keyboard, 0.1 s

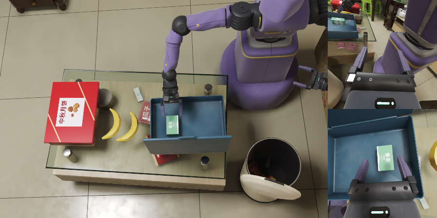R -104 1709 672, 3 64 -77, -100 1 -2, 68. L 449 1642 805, -92 7 39, 38 -9 92, 68. Camera 2212, -8 92 38, 100 8 0

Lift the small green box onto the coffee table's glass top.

-
